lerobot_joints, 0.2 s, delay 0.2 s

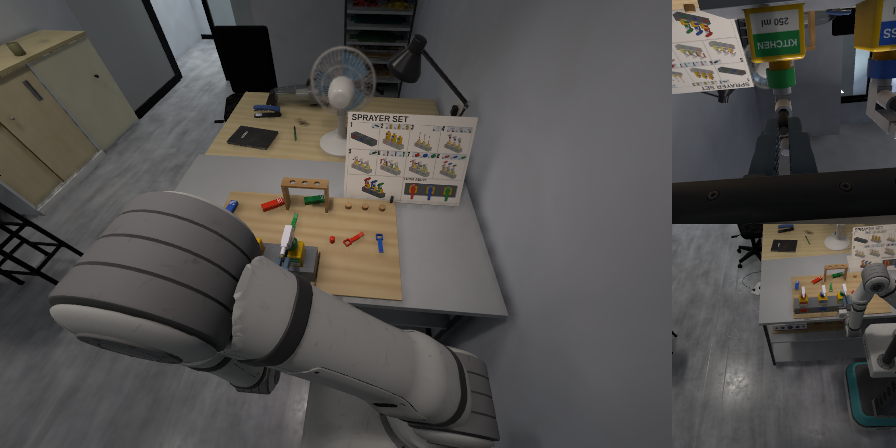R joints -88 39 143 -94 90 1, 296 315 952, 100 3 0, -3 100 0, 8. Torso joints 463. Base. Camera -1 158 1489, 62 7 -78, 11 -99 0
{"j1.pos": -87.6, "j2.pos": 38.7, "j3.pos": 142.6, "j4.pos": -94.1, "j5.pos": 90.3, "j6.pos": 1.4, "grip.pos": 7, "t1.pos": 463.5, "forward.pos": 0.0, "left.pos": 0.0, "turn_left.pos": 0.0}

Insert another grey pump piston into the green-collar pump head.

{"j1.pos": -86.0, "j2.pos": 38.5, "j3.pos": 142.9, "j4.pos": -96.1, "j5.pos": 90.3, "j6.pos": 1.4, "grip.pos": 8, "t1.pos": 463.4, "forward.pos": 0.0, "left.pos": 0.0, "turn_left.pos": 0.0}
